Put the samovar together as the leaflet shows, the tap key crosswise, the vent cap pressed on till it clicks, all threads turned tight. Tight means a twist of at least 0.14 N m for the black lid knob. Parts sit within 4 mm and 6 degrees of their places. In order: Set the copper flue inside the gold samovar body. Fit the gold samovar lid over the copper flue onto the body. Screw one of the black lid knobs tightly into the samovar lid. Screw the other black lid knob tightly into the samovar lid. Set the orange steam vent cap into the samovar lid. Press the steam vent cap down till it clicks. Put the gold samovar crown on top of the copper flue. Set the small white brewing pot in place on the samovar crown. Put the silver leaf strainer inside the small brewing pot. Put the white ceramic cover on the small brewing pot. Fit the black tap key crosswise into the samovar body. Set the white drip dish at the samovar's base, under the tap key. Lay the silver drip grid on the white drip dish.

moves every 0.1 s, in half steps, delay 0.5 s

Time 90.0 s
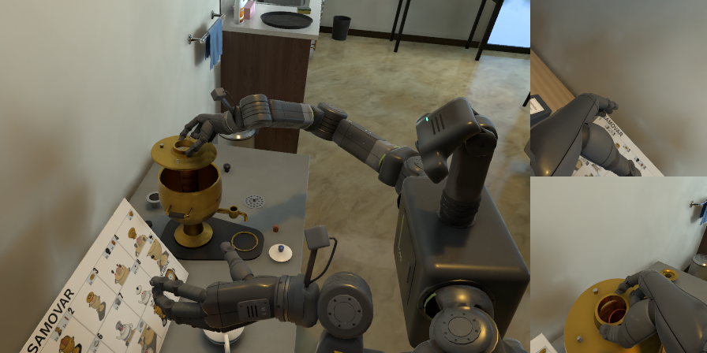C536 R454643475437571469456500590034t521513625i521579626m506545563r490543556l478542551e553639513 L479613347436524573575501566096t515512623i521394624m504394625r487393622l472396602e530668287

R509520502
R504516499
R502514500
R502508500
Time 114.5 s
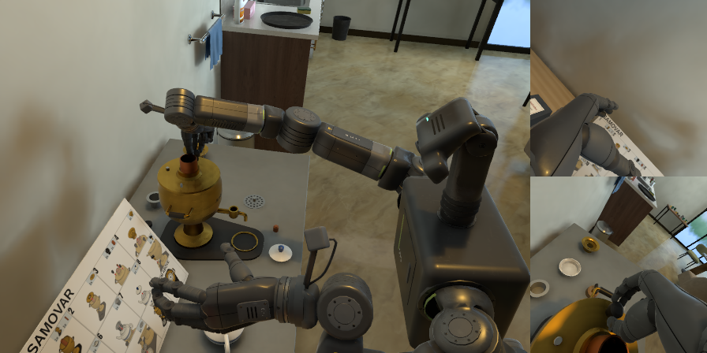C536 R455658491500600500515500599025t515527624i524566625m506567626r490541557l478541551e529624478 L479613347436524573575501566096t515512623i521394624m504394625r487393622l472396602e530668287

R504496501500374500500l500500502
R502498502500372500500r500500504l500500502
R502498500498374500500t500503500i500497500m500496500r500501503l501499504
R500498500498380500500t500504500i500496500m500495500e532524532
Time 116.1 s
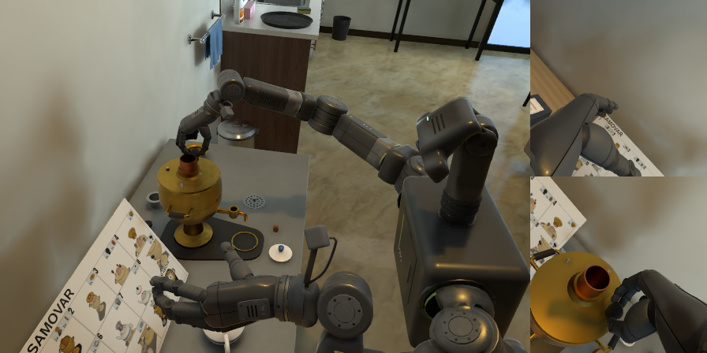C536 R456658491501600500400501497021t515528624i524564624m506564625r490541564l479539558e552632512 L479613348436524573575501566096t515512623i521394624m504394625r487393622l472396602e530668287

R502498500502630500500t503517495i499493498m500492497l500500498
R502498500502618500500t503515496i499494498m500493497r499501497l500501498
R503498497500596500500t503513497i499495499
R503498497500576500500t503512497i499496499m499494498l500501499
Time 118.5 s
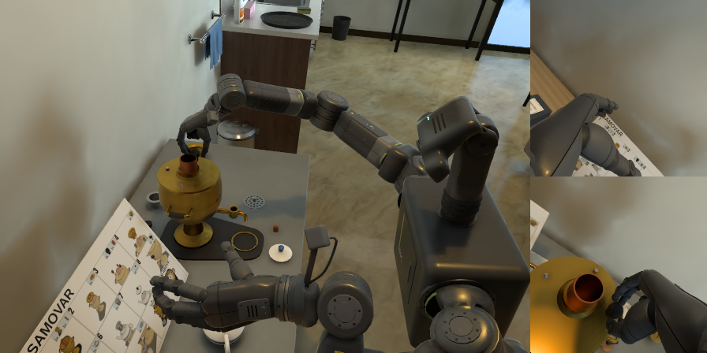C536 R456658490501600500400501501026t515526624i523567626m506567626r490540566l479539560e552631511 L479613347436524573575501566096t515512623i521394624m504394625r487393622l472396602e530668287

Rt502520493i499490497m499489496r500500497l501501497
Rt502519494r500500497
Rt501513497i499494499m500493498l500500498
Rr500500497l500500498
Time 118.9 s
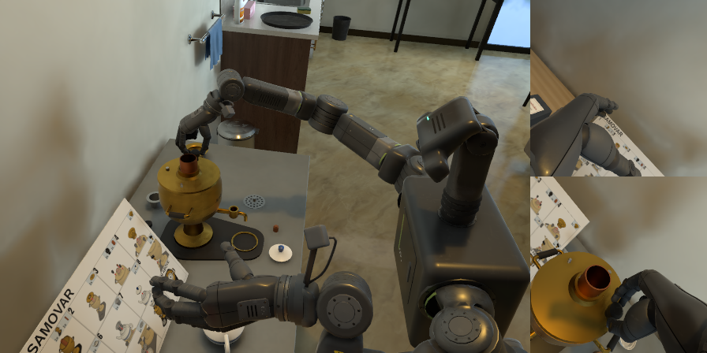C536 R456658491500600500402500479022t515528624i524564625m506565625r490540564l479539558e552632511 L479613348436524573575501566096t515512623i521394624m504394625r487393622l472396602e530668287

Rt501513497l500500498
R503496497t501511497i499495499m500494498r500501497l500501498
Rt501509498i499496499m501495499l500501498
Rt501508498i499497499m501496499l500501498
Rt501507499r499501499
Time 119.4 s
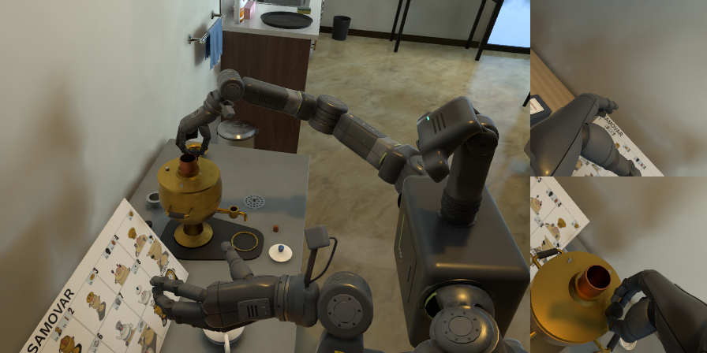C536 R456658491500600500402500479021t515528624i524564625m506564625r490540561l479539555e552632511 L479613347436524573575501566096t515512623i521394624m504394625r487393622l472396602e530668287

Rt500506499i500498500m500497499l500501499
R502498500500506500500t500505499r499502500l500501500
R502498500500540500500t500505499i500499500m500498499r500501501l500500501
R502498500500578500500t500504499r500500502l501499502e502476498
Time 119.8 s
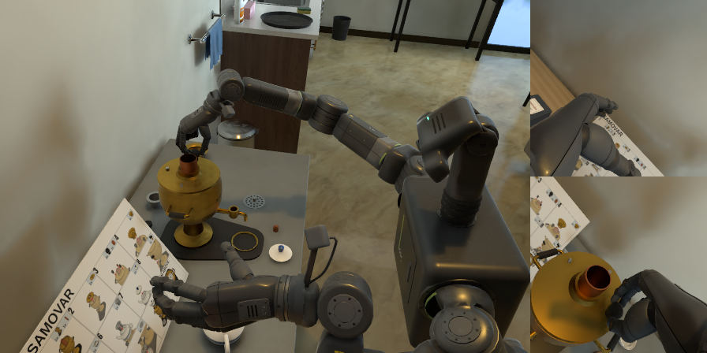C536 R456658491500600500402500479022t515528624i523564625m506564625r490541558l478541552e552632511 L479613348436524573575501566096t515512623i521394624m504394625r487393622l472396602e530668287

R502498498500608500500m500498499l501499502
R502498498500622500500t501503499r500499502l501499502
R502498498500626500500t502504499i499498499
R502498498500630500500t502507499i499497499m500496499e434474426
R502496500502630500500t503511498i499495499m499494498r500501499l500501499
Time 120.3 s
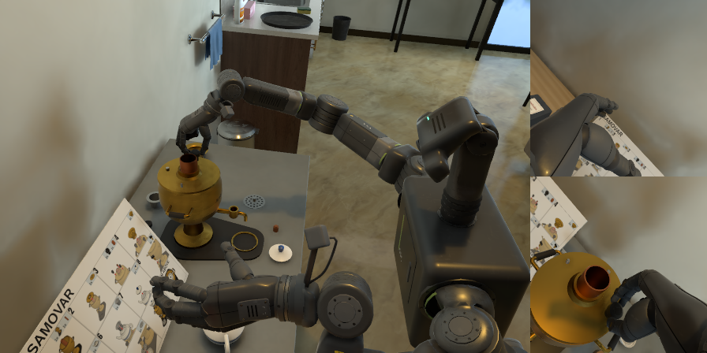C536 R456658491500600500400500493023t514527624i524564626m507565625r490542558l478541552e552631512 L479613348436524573575501566096t515512623i521394624m504394625r487393622l472396602e530668287

R502496500502628500500t503517496i499493498m499491497r500501498l500501498
R502496500502610500500t503516496r500501497e429490391
R503498497500590500500t502513496l500501498
R504496499500574500500t502510497i500495498m500494498r500501498
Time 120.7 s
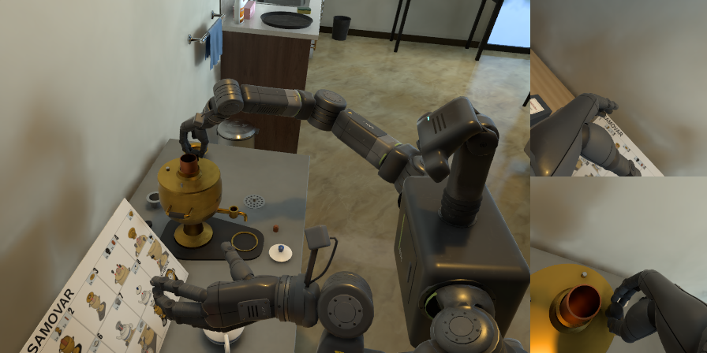C536 R456658490500600499424501565023t514527624i523564625m507565625r490541560l479540554e545626503 L479613347436524573575501566096t515512623i521394624m504394625r487393622l472396602e530668287

R504498499500564498500t501506499i500497499m500496499
R504498499500544498500t500502500i500499500m500499500r500500501
R503498497500518500500t500500501i499501500m500501500l500499501
R502498500500482500500t500499500i499501500m500501500
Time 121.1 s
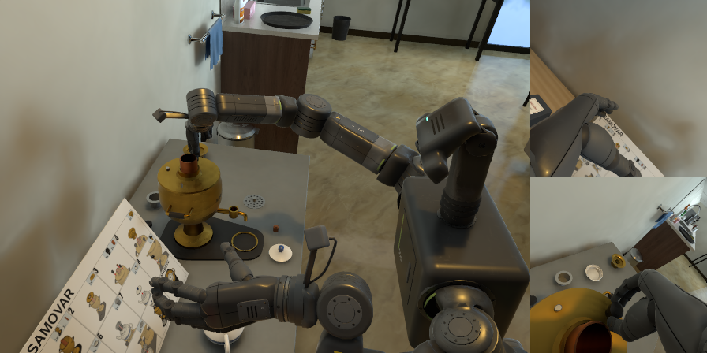C536 R455658491500600500491500600021t515528624i523564625m506565625r490542558l478541552e532623485 L479613347436524573575501566096t515512623i521394624m504394625r487393622l472396602e530668287

R502498502498454500500t501498500i499502500m500501500
R504500501498438500500t500497499i500502500m500501499e539494592
R504500501498430500500t500495500i500505500m500504499r500499501l501500501
R504500499500410500500r500500502l500500503
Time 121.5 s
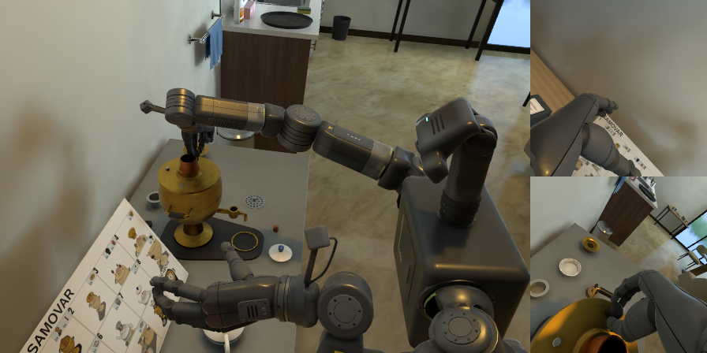C536 R456658491500600500527500596023t514528625i524565625m506566626r490543557l478542551e527624471 L479613347436524573575501566096t515512623i521394624m504394625r487393622l472396602e530668287

R502498500500390500500r500500502
R504496501500378500500r500500502l500499503e571514599
R504496501498374500500r500497504
R504496501498374500500
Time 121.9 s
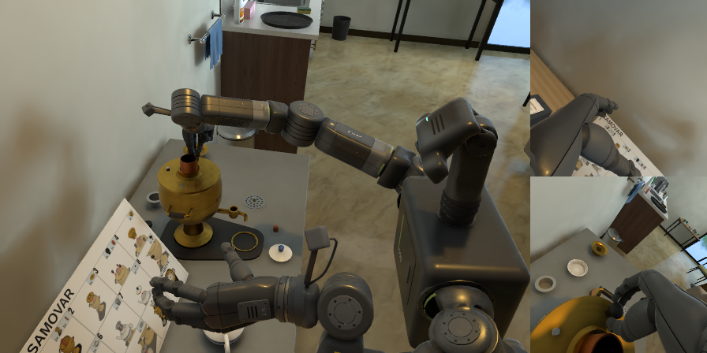C536 R455658490500600500499500600027t515526624i523567625m506568626r490542558l478541552e533623486 L479613347436524573575501566096t515512623i521394624m504394625r487393622l472396602e530668287

R502498502498374500500t501505500i500497500m500497500r500499505l501499504e549528553
R500498502498380500500t501506500i500495500m500495500
R498496502498388502500t501506500
R500498500498420502500t500501500i500498500m500498500
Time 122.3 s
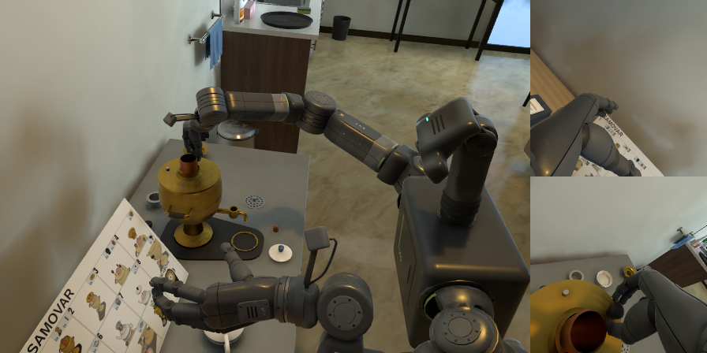C536 R456658490501600500434500575034t514522625i523571625m506571625r490542561l478540556e545625504 L479613347436524573575501566096t515512623i521394624m504394625r487393622l472396602e530668287

R500498500498458502500t500505498i500498499m500499499r500500499l500500499
Rt501513496i500495498m500496498r500500497l500500498
R502498500500500500500t501521494i499492498m500492497l501500497
R502496500500532500500t502520494i499492498m500491497r500500497
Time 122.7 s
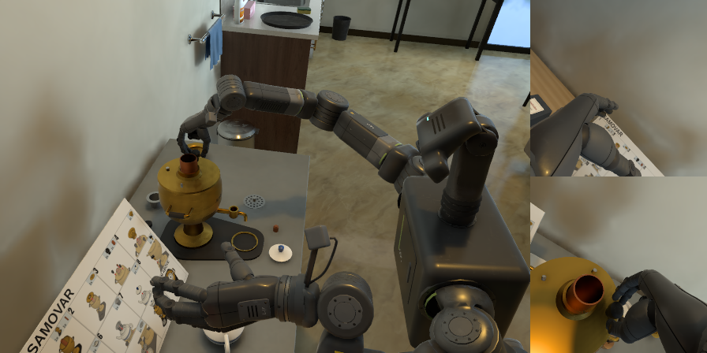C536 R456658490501600500400501505027t515526625i523568625m506568625r490540566l479539560e552631511 L479613347436524573575501566096t515512623i521394624m504394625r487393622l472396602e530668287

R502496500500570500500i499492498m500491497r500500497l501501497e506478501
R502498498500602500500t502519494i499491498m500490497r500500497
R502498498500618500500r500500497l500500498
R502498498500626500500r500500497l500500498
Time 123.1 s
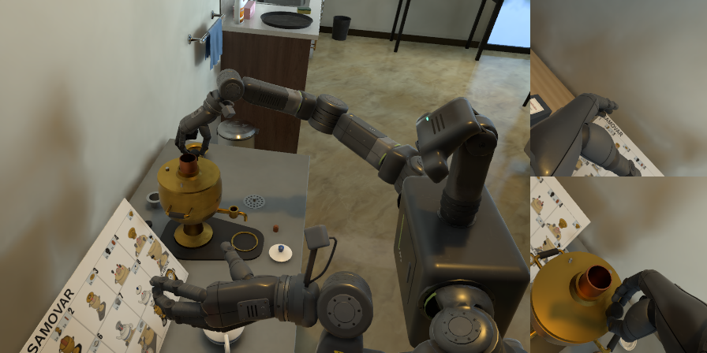C536 R456658490500600500403500478022t515529624i523565624m506566624r490540565l478539558e552632511 L479613348436524573575501566096t515512623i521394624m504394625r487393622l472396602e530668287

R502498500502628500500e442470433
R502498500502628500500t502516495i499493498r500501497l500501498
R502498500502630500500t502515496i499494498m500492497l500501498
R502498500500618500500t502513496
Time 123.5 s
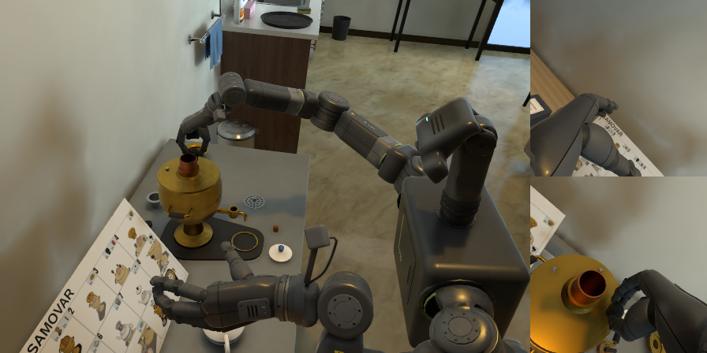C536 R456658491501600500403501523020t515530624i524564625m506567625r490540561l479540555e551628510 L479613347436524573575501566096t515512623i521394624m504394625r487393622l472396602e530668287

R503498497500598498500t502512497i499495499m500493498r499501499l500501499
R503498497500580498500t502511497i499496499l500501499
R504498499500570498500t502510498m499494498
R504498499500548500500t501504499i500498499m500497499r501500500
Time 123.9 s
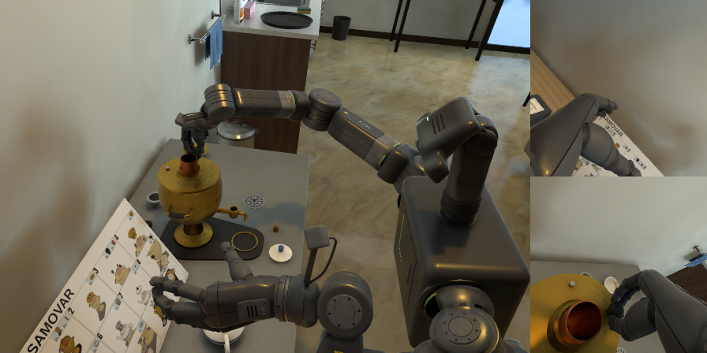C536 R456658491500600500451500587020t515530624i524564625m506566625r490540558l479540553e539623496 L479613347436524573575501566096t515512623i521394624m504394625r487393622l472396602e530668287

R504498499500524500500t500500499i500500499m500500499l500499501
R504498499500488500500t500499500i500501500m500501500
R502498502500460500500t500498500i500502500m500502500e526492564
R504498501500440500500t500498500i500502500m500502500
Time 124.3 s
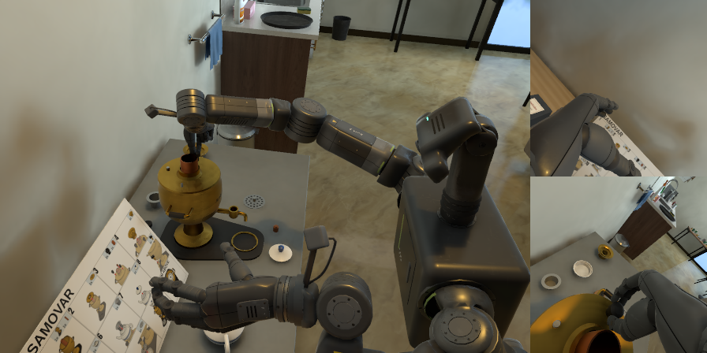C536 R455658491500600500512500599021t515530624i524565625m507567625r490541557l478541551e529624477 L479613347436524573575501566096t515512623i521394624m504394625r487393622l472396602e530668287

R504500501500434500500t500496500i500504500m500504500
R504500501498414500500t500496500i500503500m500502500
R502498502498394500500
R504496501498380500500r500499501e572510601
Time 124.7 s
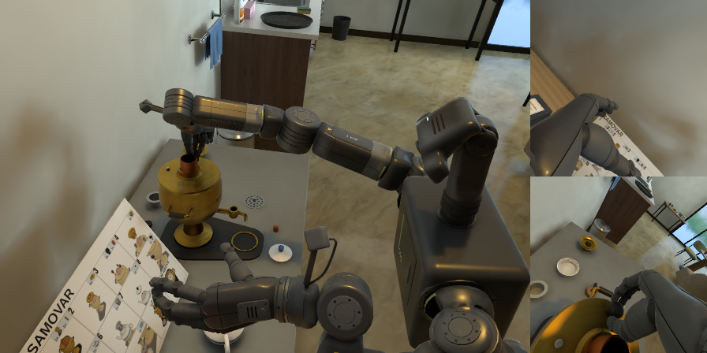C536 R455658490500600500521500598024t515528624i524566625m506568625r491541557l478541552e529624477 L479613347436524573575501566096t515512623i521394624m504394625r487393622l472396602e530668287

R504496501500374500500t500499500i500501500r499499504l501498502
R502496502500374500500t500499500l501499505
R502498500498372500500t500502500i500499500m500498500r499500508l501499507
R500498500498378500500t500504500i500497500m500495500e535530537
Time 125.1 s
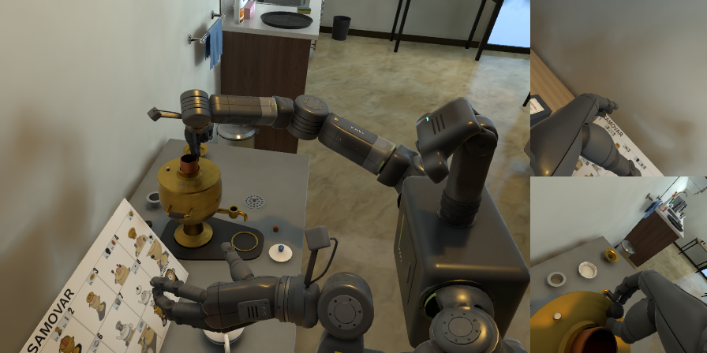C536 R455658490500600500473500596031t515524624i524570625m506572625r491541557l478541552e538624495 L479613347436524573575501566096t515512623i521394624m504394625r487393622l472396602e530668287

R500498502498384502500
R500498502498412502500t500504500i500496500m500495500
R500496502498454502500t500499500i500499500m500499500
Rt500505499i499499500m500498499
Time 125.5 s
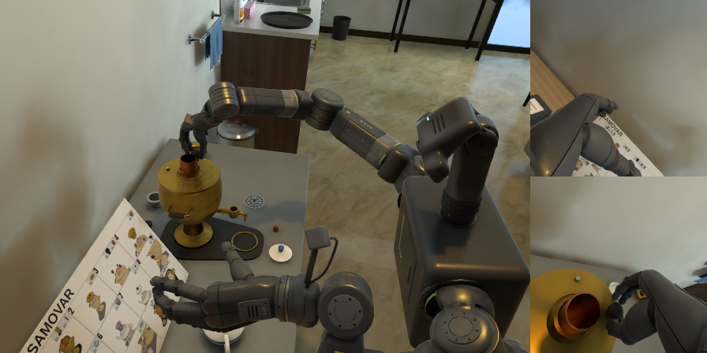C536 R456658490501600500411501546033t515523624i524570625m506571625r490540561l479539555e550628509 L479613347436524573575501566096t515512623i521394624m504394625r487393622l472396602e530668287

Rt501513497i499496499m500495498r500500497l500500498
Rt502521494i499492498m500491497l501500497
Ri499493498m499491496r500500497
R502498498500508500500t502520494i499492498m499489496r500500497l501501497
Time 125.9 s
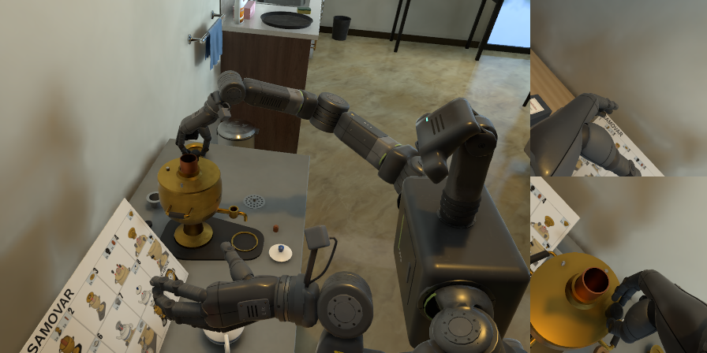C536 R456658491500600500402500481025t515526624i524566625m506566625r490540566l479539560e552632512 L479613348436524573575501566096t515512623i521394624m504394625r487393622l472396602e530668287

R502498498500544500500
R502498498500582500500r500500497l500500498e501474496
R502498498500610500500r500501497l500500498
R502498498500622500500
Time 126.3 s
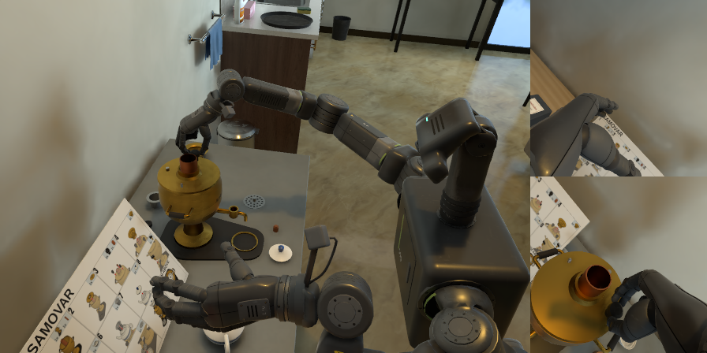C536 R456658491500600500402500479021t515529624i524565625m507565625r490540563l479539557e552632512 L479613348436524573575501566096t515512623i521394624m504394625r487393622l472396602e530668287

R502498500500626500500t502518494r500501497l500501498
R500498500502628500500t502517495i499493498m500490497l500501498e434474425
R500498500502630500500t502516495m500491497r500501498
R502498500502626500500i499494498l500501499
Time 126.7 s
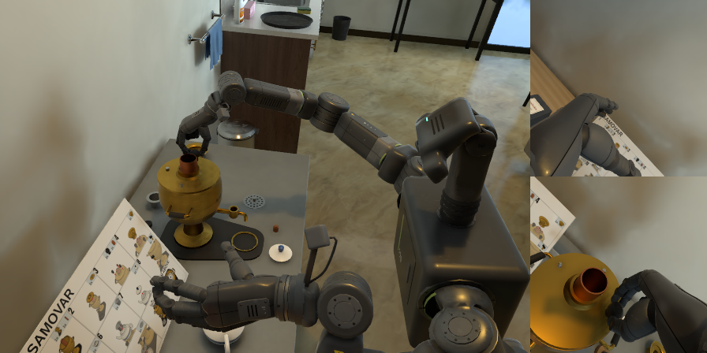C536 R456658491500600500401501512020t515529624i524564625m506565625r490540560l479540555e552628511 L479613348436524573575501566096t515512623i521394624m504394625r487393622l472396602e530668287

R504498499500610498500t502515496r500501499l500501499e431494392
R504498499500590498500t502514496i499495499m500492497r500501499
R504498499500574498500t502513496
R504498499502564500500t501509498i499497499m500495498
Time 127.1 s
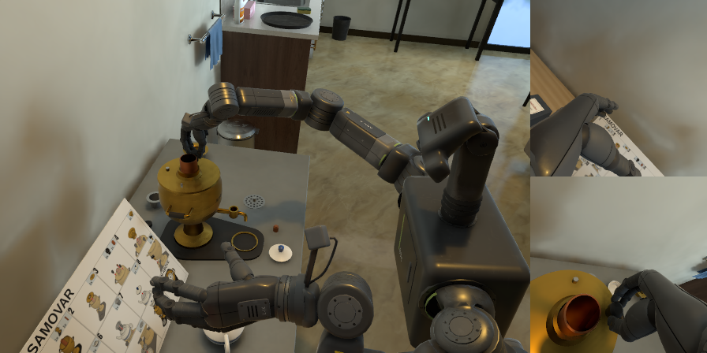C536 R456658490500600499441501580021t515529624i524564625m506565625r490541557l478541552e541624499 L479613347435524573575501566096t515512623i521394624m504394625r487393622l472396602e530668287

R504498499502540500500t500502500i500499500m500499500
R504498499500510500500t500499500i500501500m500501500r500499500
R504498501500476500500t500498500i500501500m500501500
R504500501500450500500t500498500i500502500m500501500e532490579
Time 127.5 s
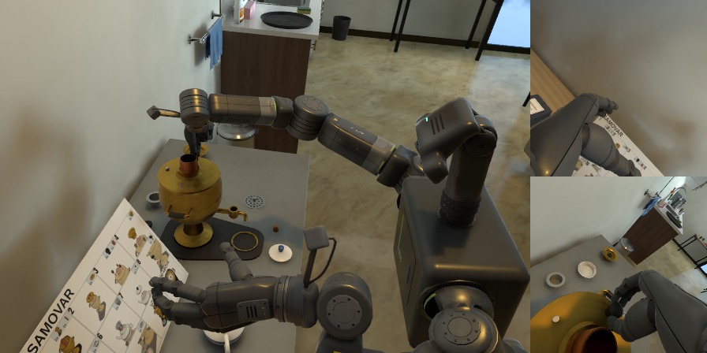C536 R455658491500600499505501600021t515529624i524565625m506565625r490543556l478542551e530623480 L479613347436524573575501566096t515512623i521394624m504394625r487393622l472396602e530668287

R504500501500438500500t500497500i500502500m500502500
R504500501498426500500t500496500i500503500m500504500
R502498500498406500500t500496500i500501500m500503500
R502498502498386500500r500500501l500500501
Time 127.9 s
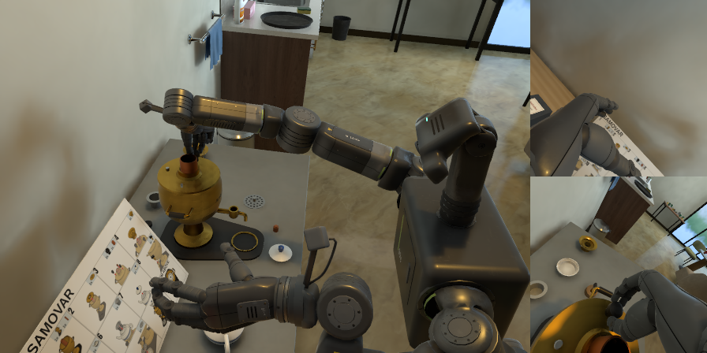C536 R455658490500600500525500597024t515528624i524566625m506567626r490542556l478542551e528624474 L479613347436524573575500566096t515512623i521394624m504394625r487393622l472396602e530668287

R502496502500378500500i500501500r500498503l500498504e570516595
R504498501500374500500m500501500r500499506l500499503
R502496500500372500500i500502500r500499504l501498505
R502498502498374500500t500505500i500496500m501495499r500500507l501499506e548528551
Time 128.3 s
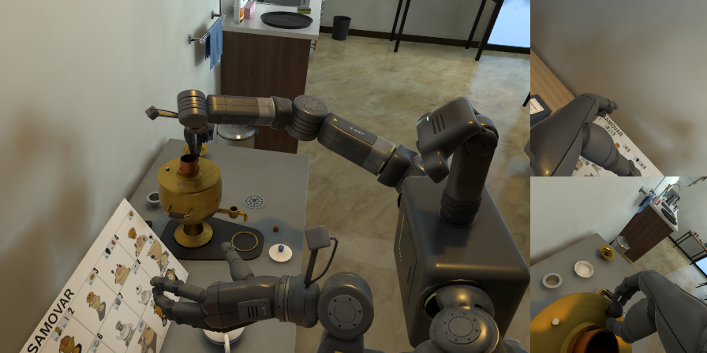C536 R456658490500600500483500599030t515525624i524569625m506570626r490542556l478542551e536623492 L479613347436524573575501566096t515512623i521394624m504394625r487393622l472396602e530668287

R500496502498380500500
R500496502498394502500m500495500
R500498500498428502500i499500500m500499500
R500498500498466502500t501508498i499498499m500497499r500500499l500500499
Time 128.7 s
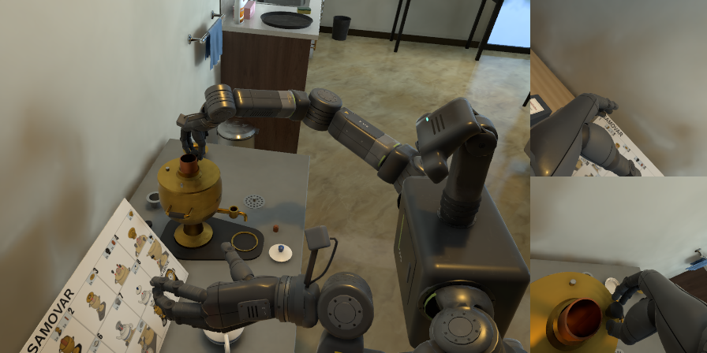C536 R456658490501600500418501557033t515523624i524570625m506571626r490540560l478540554e549627508 L479613347436524573575501566096t515512623i521394624m504394625r487393622l472396602e530668287

R502498500500490500500t502516495i499494498m500494497r500500497l500500497
R502498500500504500500t502517495i499493498m499493497l501500497
R502496498500538500500m499493497r500500497
R502496498500578500500t501516495i499492498m500491497r500500497l501501497
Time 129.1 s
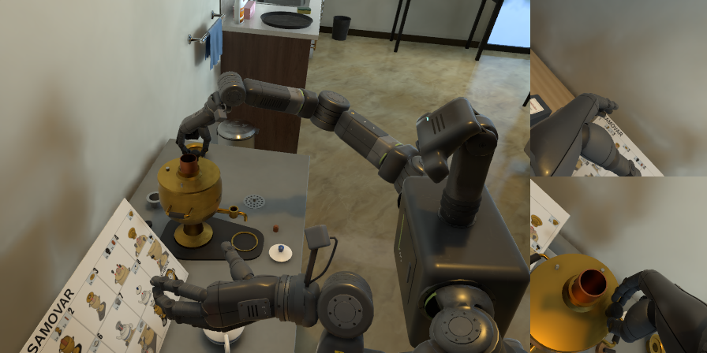C536 R456658490501600500401501486025t515527624i524566625m506567625r490540566l479539560e552631512 L479613348436524573575501566096t515512623i521394624m504394625r487393622l472396602e530668287

R502498498500608500500t501517495m500491497e491468486
R502498498500622500500t502518495i499491498r500500497
R502498500500628500500r499500497l500500498
R502498500502628500500m500490497l500500498
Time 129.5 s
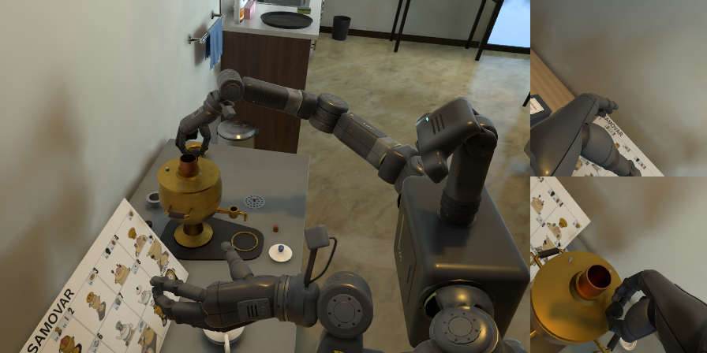C536 R456658491500600500402500480021t515529624i523565624m506566624r491540563l479539557e552631512 L479613348436524573575501566096t515512623i521394624m504394625r487393622l472396602e530668287

R502498500502628500500t503518494r500501497l500500498e427476410
R502498500502626500500
R502498500500614500500t503517495i499493498m499491497l500501498
R504498499500594498500t502516495m499492497r499501499
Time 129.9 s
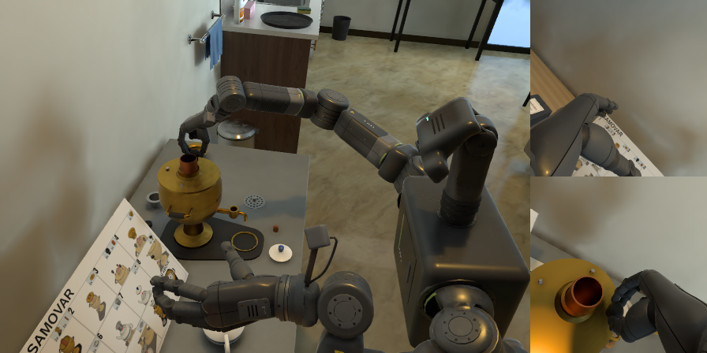C536 R456658490500600499412501547021t514530624i524564625m506566625r491540560l479540554e548626507 L479613347436524573575501566096t515512623i521394624m504394625r487393622l472396602e530668287

R504498501500576498500t502515496r499501499
R504498501500566498500t502511497i499495499m500494498
R504498499500546500500t501504499i500498499m500498499r501500500
R504498499500518500500t500499500i500501500m500501500l500500501
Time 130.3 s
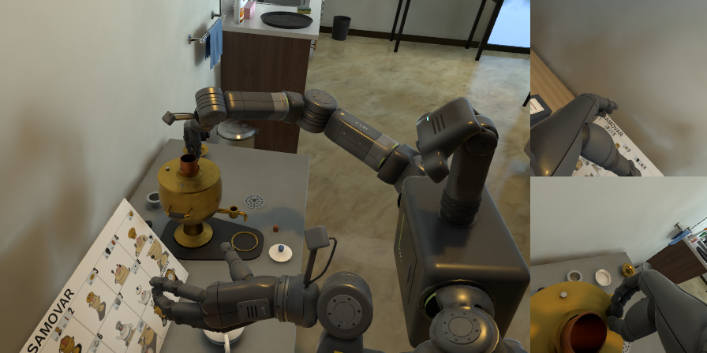C536 R455658490499600500474500596021t515530624i524564625m507566625r491541557l479540552e535623490 L479613347436524573575501566096t515512623i521394624m504394625r487393622l472396602e530668287

R504498501500482500500i500501500m500501500
R504498501500454500500t500498500i500502500m500501500e529490574
R504498501500436500500t500498500i500502500m500502500
R504500501500426500500t500496500i500504500m500504500
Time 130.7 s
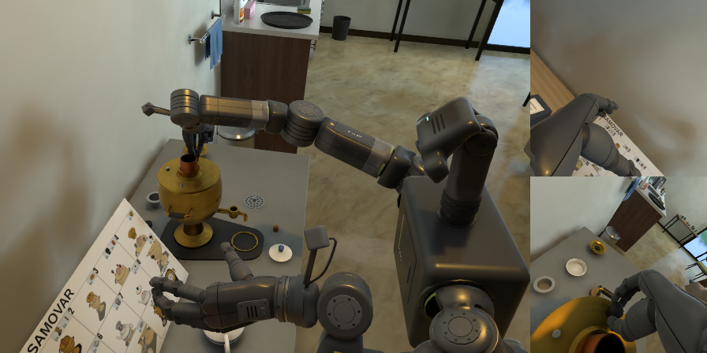C536 R455658491500600499523501597021t515529624i524565625m506566625r490542556l478541551e527624472 L479613347436524573575501566096t515512623i521394624m504394625r487393622l472396602e530668287

R502498502500408500500t500496500i500502500m500503500
R502498502498388500500r500499501l501499501
R504496501498376500500i500501500r500498503l500500502e571514599
R504498501498374500500r499499506l501498503
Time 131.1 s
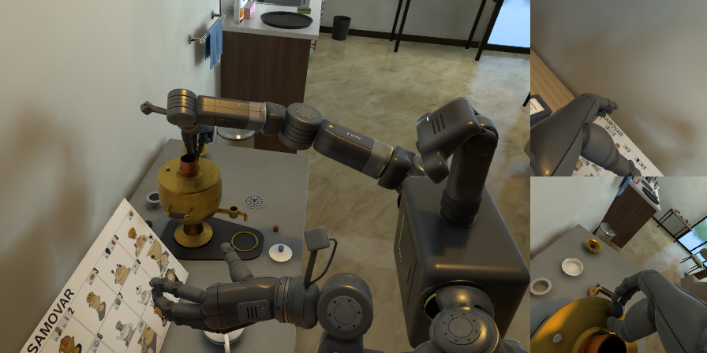C536 R455658490500600500510500600025t515527624i524567625m506568625r491542556l478541552e531622482 L479613347436524573575501566096t515512623i521394624m504394625r487393622l472396602e530668287

R502498500500372500500r499499504l500499505e562520568
R502498500500374500500t501503500i500497500m501496500r499500507l501499506
R500496500498382502500t501504500i500496500m501495500
R500498502498390502500i500496500m500495500
